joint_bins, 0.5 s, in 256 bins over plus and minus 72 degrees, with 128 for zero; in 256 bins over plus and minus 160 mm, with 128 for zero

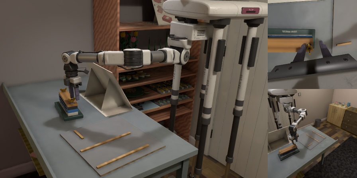R joints -21 96 99 79 -98 -88 109, 799 -166 130, -6 7 -100, -26 96 8, 46. Torso joints 682. Base. Camera 1135 1133 677, -45 -82 -35, -88 47 3

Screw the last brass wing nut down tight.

126 132 133 130 126 125 100 107 128 128 128 128
